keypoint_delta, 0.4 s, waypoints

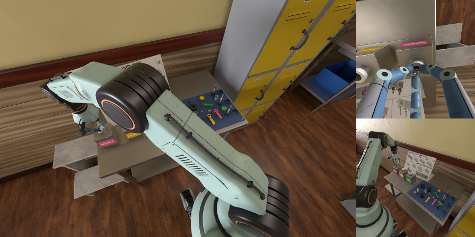R -374 561 318, 0 100 0, -96 0 29, 15, tips 0 -14 147, 14 8 147, -14 8 147. Base. Head -21 57. Camera 703, 0 84 55, 100 0 0

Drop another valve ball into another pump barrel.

R500500500511499497489499503t500492500i504503500m495503500 B500500500
